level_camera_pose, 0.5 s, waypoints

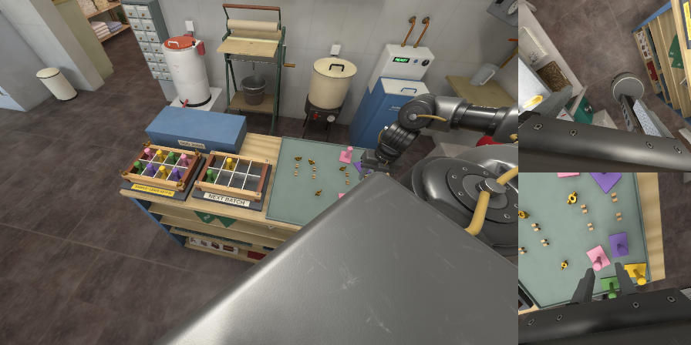R 403 589 421, 0 100 0, 96 0 -29, 37. L -603 248 -64, 0 100 0, 81 0 59, 110. Base. Head -36 53. Camera 1607, 0 80 61, 100 0 0
R601647355500600500596500471037 L349562234500600500581500559110 B500500500 E500500

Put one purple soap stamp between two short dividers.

R612662352500600500595500470037
